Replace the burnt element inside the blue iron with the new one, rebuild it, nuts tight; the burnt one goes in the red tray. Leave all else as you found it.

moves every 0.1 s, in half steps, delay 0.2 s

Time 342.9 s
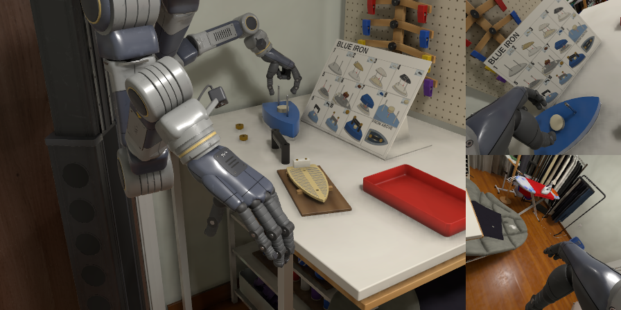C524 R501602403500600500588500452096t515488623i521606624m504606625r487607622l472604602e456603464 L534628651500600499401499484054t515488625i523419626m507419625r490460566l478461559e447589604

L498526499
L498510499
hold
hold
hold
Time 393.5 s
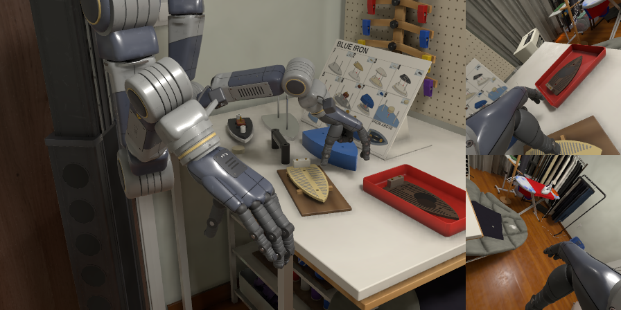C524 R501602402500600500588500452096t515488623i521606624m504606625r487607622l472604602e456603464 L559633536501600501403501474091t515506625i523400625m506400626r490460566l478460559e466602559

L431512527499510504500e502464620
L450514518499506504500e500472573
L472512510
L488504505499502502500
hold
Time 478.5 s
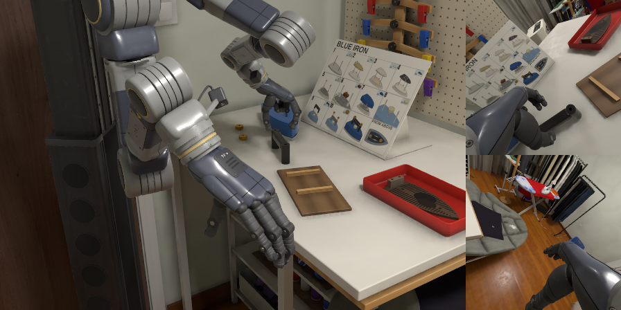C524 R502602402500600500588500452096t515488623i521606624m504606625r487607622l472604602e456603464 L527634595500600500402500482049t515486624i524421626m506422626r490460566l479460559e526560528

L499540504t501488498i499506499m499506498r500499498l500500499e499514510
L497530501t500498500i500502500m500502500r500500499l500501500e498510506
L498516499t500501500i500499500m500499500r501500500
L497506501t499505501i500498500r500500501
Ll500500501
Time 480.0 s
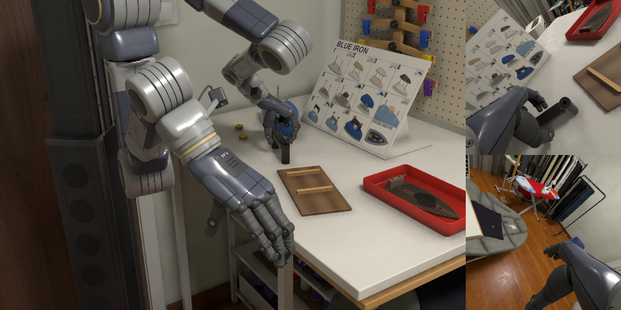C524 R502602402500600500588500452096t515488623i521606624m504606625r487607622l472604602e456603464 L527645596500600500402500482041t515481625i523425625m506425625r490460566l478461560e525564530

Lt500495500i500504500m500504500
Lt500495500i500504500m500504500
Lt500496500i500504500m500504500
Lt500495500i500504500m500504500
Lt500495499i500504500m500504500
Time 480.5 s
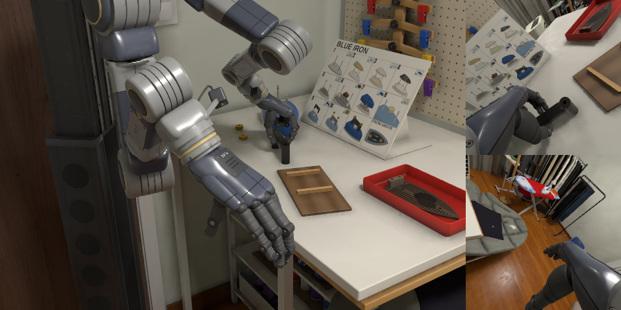C524 R502602402500600500588500452096t515488623i521606624m504606625r487607622l472604602e456603464 L527645596500600500402500482026t515473625i523432625m506432625r490460566l478461560e525564530

Lt500495499i500504500m500504500
Lt500499500i500499500m500499500
Lt501491498i500503499m500503499r500500499l501500499
Lt501483495i499506498m499506497r500500497l501500497
L497498501t502478492i499510497m499510496
L497492501t502480493r500500497
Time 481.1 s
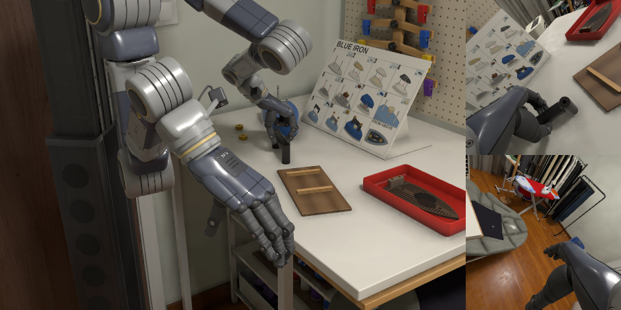C524 R502602402500600500588500452096t515488623i521606624m504606625r487607622l472604602e456603464 L527645596500600500402500482021t515470625i523434625m506434625r490460566l478461560e525564530

L497480501i499511497m500511496r500500497l501499497
L498460499
L500442500r500500497e509474490
L499420502r500500497l500500498e513468492
L500402508e514468494
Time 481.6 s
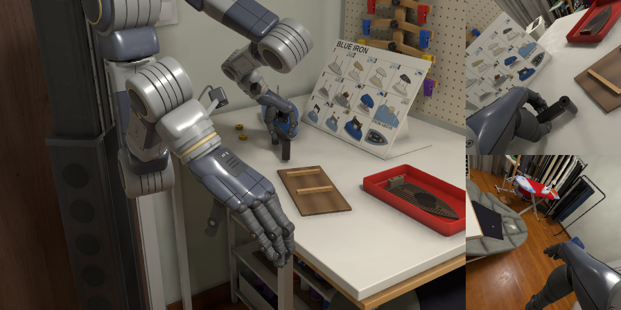C524 R502602402500600500588500452096t515488623i521606624m504606625r487607622l472604602e456603464 L527640596500600500402500482018t515468624i524435625m506435625r490460562l479460555e525563529

L500402527m499510496r500499497l500500498e519482514
L503412551e526502544
L506434575e533518577
L508458595500502500500r500499499l500499499e531528602
L509480605e524528612
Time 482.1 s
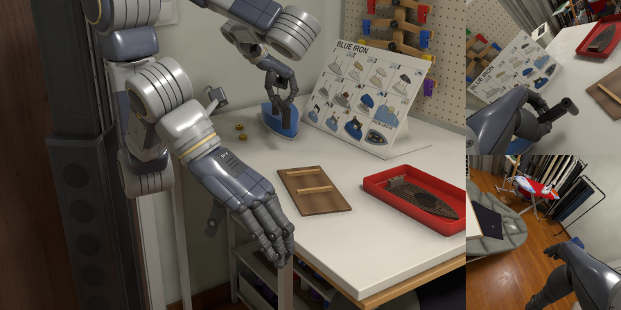C524 R501602402500600500588500452096t515488623i521606624m504606625r487607622l472604602e456603464 L528616602500600500402500482018t515468624i524435625m506435625r490459558l479460552e530557532

L509494607e518520612
L509498607r499499499l500499499e510510608
L507498605501502498500e505502604
L508500601e500496594
L507500592e496492580
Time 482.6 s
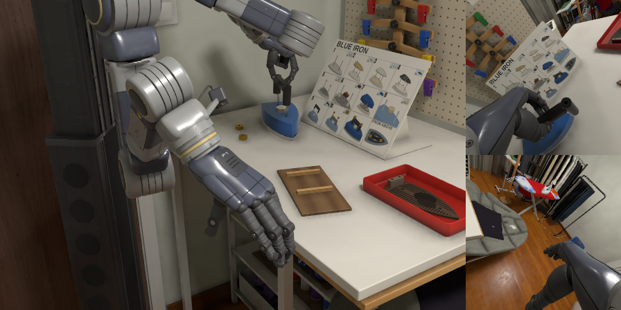C524 R502602403500600500588500452096t515488623i521606624m504606625r487607622l472604602e456603463 L531610630499600500401499483018t515468624i524435625m506435625r490458557l478459551e536563562

L506498569e495492557
L503498543503500499500e496496534
L502498520e500498515
hold
hold
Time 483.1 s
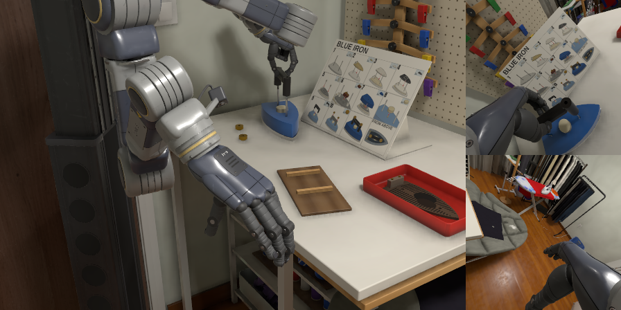C524 R502602403500600500588500452096t515488623i521606624m504606625r487607622l472604602e456603464 L533611652500600499401500484018t515468624i524435625m506435625r490458556l478458551e535562582

hold
hold
hold
L497498497
hold
hold
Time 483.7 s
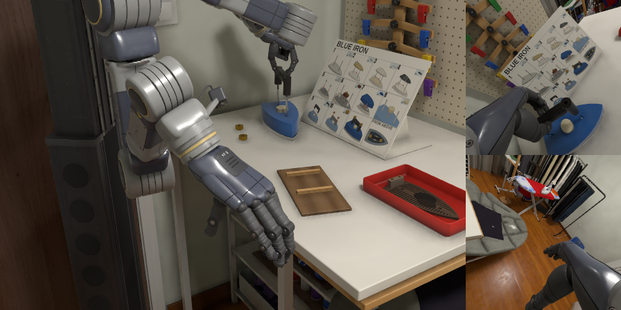C524 R502602403500600500588500452096t515488623i521606624m504606625r487607622l472604602e456603463 L533611652500600500401500484018t515468624i524435625m506435625r490458556l478458551e535562583

hold
L498504499497500501500
L498510499495498503500
L498510499
L498508499
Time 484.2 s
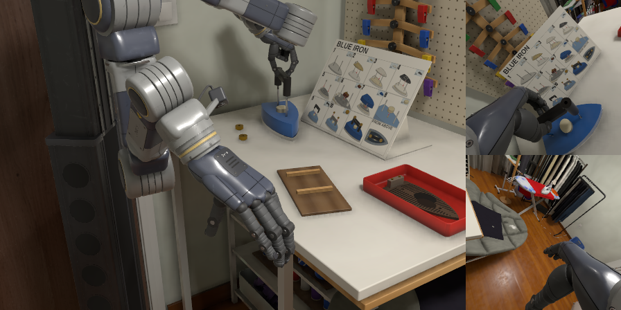C524 R502602403500600500588500452096t515488623i521606624m504606625r487607622l472604602e456603463 L533612652499600499401499484018t515468624i524435625m506435625r490458556l478458551e535562583

L498508499
L498506499
hold
hold
hold
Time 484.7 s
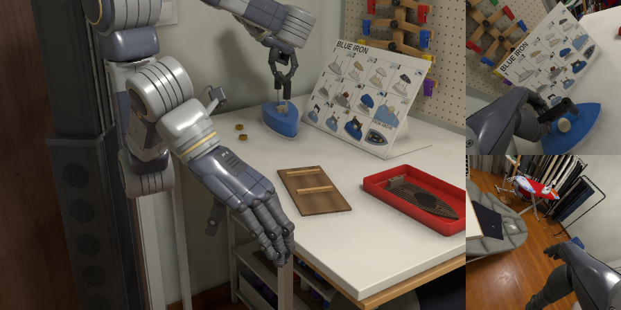C524 R502602403500600500588500452096t515488623i521606624m504606625r487607622l472604602e456603463 L533614652499600498401498483018t515468624i524435625m506435625r490458556l478458551e535563583

L498506499
L498512499
L498514499
L498512499
L499506497
L499500497
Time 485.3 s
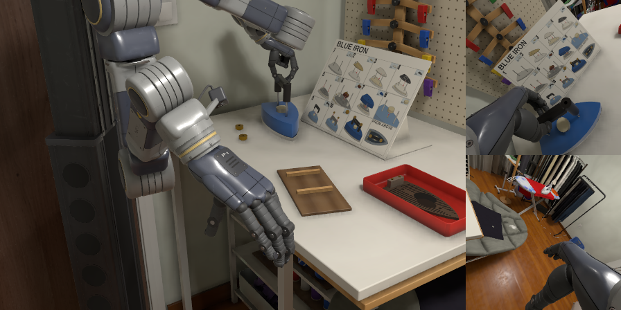C524 R502602403500600500588500452096t515488623i521606624m504606625r487607622l472604602e456603463 L533617652499600498401498484018t515468624i524435625m506435625r490458556l478458551e534564583

hold
hold
L498508499
L498520499t501481493i498511496m500510496r500499499
L498532499e496506501
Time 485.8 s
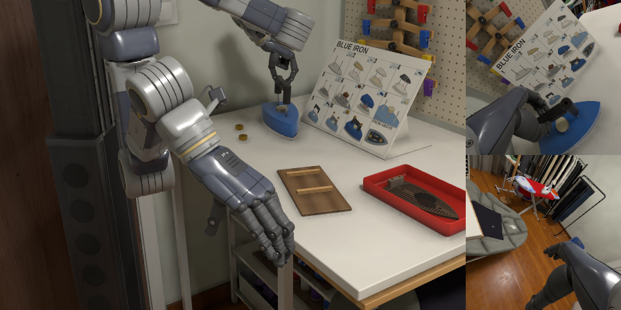C524 R502602403500600500588500452096t515488623i521606624m504606625r487607622l472604602e456603463 L533618652499600498401498484017t515468624i524435625m506435625r490458556l478458551e534565582

L498536499
L498534499
L498528499
L498520499
L498512499
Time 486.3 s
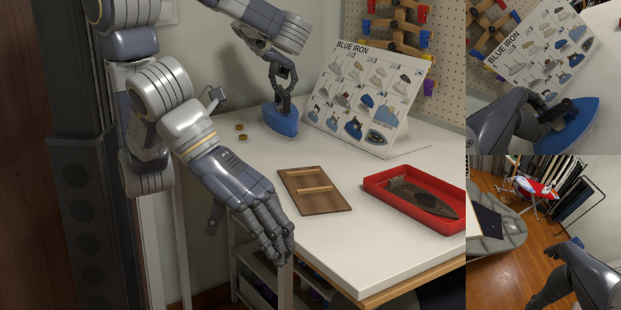C524 R502602403500600500588500452096t515488623i521606624m504606625r487607622l472604602e456603463 L533626652499600498401498484018t515469624i523436625m507436625r490457556l478458551e532568582

L498510499
L498512499
L496512499
hold
L498512499
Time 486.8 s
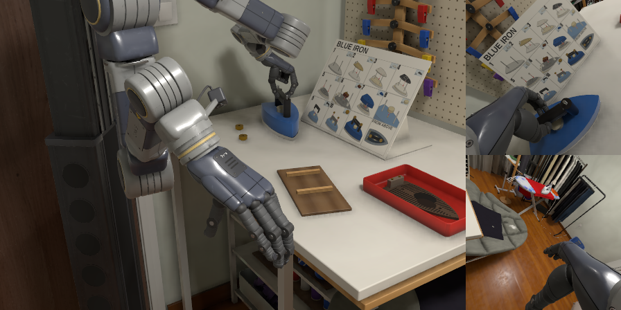C524 R501602402500600500588500452096t515488623i521606624m504606625r487607622l472604602e456603464 L533629652499600498401499483017t515469624i523436624m507436624r490457556l478458551e531569582

hold
Li499509498m500508498
L496506499
L496502499
L497502497
L497502495
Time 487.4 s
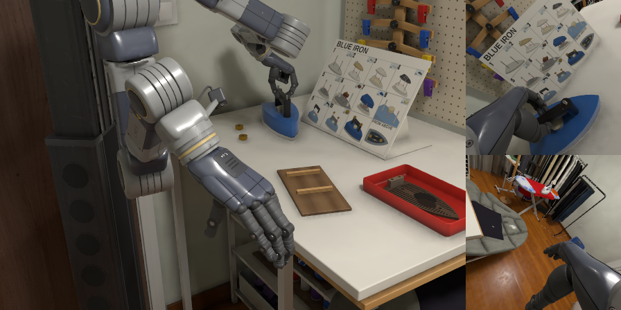C524 R501602402500600500588500452096t515488623i521606624m504606625r487607622l472604602e456603463 L533629652499600499401499483018t515469624i523436625m507436624r490457556l478458551e531569582

hold
hold
L497502501
L496502505
L496502505
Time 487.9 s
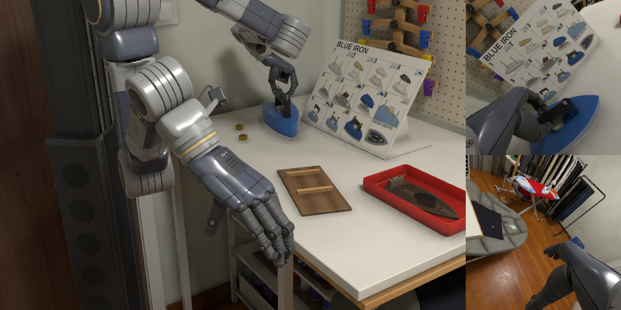C524 R501602403500600500588500452096t515488623i521606624m504606625r487607622l472604602e456603463 L533629651499600498401499483018t515469624i523436625m507436625r490457556l478458551e531569581

hold
L500502500
L503502499e504494499
hold
hold
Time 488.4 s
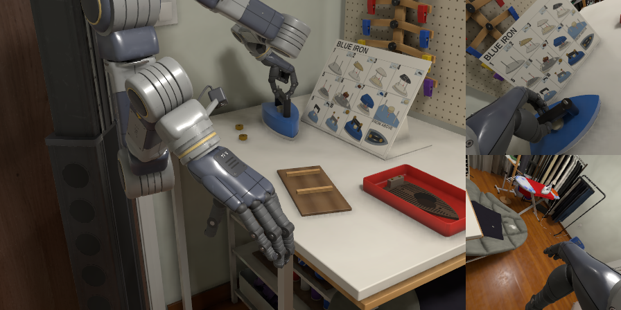C524 R501602402500600500588500452096t515488623i521606624m504606625r487607622l472604602e456603463 L533629652499600498401499483018t515469624i523436625m507436625r490457556l478458551e531569582

L496502499
L492502498t502479493
L492502498
L494504498
L496506499
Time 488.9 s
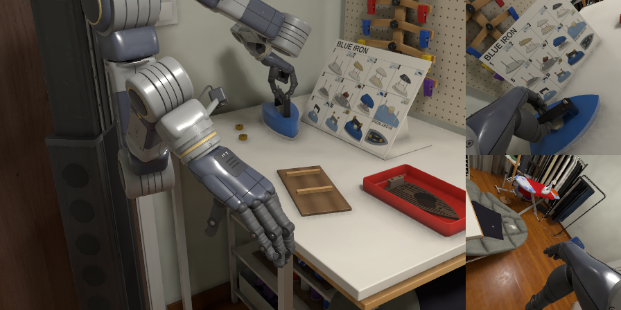C524 R502602403500600500588500452096t515488623i521606624m504606625r487607622l472604602e456603463 L533629652499600498401499484018t515469624i523436625m507436625r490457556l478458551e532568582

L498510499
L498512499
L498514499
hold
hold
L498506499
